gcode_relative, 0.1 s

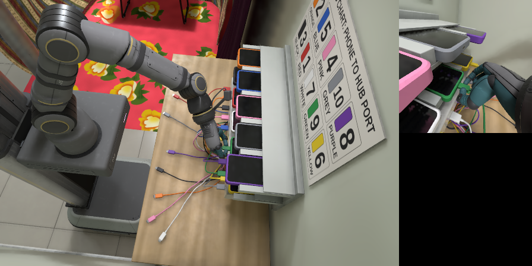R 538 -16 153, 59 -3 -81, -2 -100 2, 3, tips 14 27 90, 15 48 92, 5 37 53. Base. Camera 459 -325 832, -1 46 -89, 99 10 4

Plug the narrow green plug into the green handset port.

G91 G1 X0.0 Y0.0 Z0.0 A0.0 B0.0 C0.0 S0.6
